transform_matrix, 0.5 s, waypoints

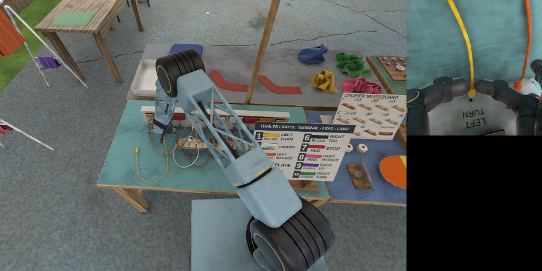R 739 436 880, 41 16 -90, 10 97 22, 4, tips 0 -18 157, 30 94 176, 0 10 161, -30 102 174. Base. Head -2 57. Camera 11 202 1913, 55 -2 -83, -3 -100 0
matrix: -0.906 0.100 0.412 0.739 0.181 0.970 0.163 0.436 -0.383 0.222 -0.897 0.880; gripper: 0.004; thumb: 0.000 -0.018 0.157; index: 0.030 0.094 0.176; middle: 0.000 0.010 0.161; ring: -0.030 0.102 0.174
base: 0.000 0.000 0.000
head: -0.027 0.988

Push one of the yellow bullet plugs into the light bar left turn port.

matrix: -0.914 0.095 0.395 0.751 0.177 0.969 0.175 0.434 -0.365 0.229 -0.902 0.881; gripper: 0.001; thumb: 0.000 -0.013 0.155; index: 0.030 0.095 0.176; middle: 0.000 0.002 0.156; ring: -0.030 0.107 0.171
head: -0.029 0.987
